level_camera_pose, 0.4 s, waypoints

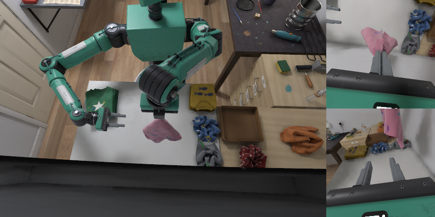R -212 760 238, 98 17 -3, -3 0 -100, 40. L -14 530 191, 0 100 0, 100 0 -5, 2. Base. Camera 970, -1 93 37, 100 1 0
R447690310598517497497500400040 L496632298500600500600500495002 B500500500

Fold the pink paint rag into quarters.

L496632298500600500600500495000
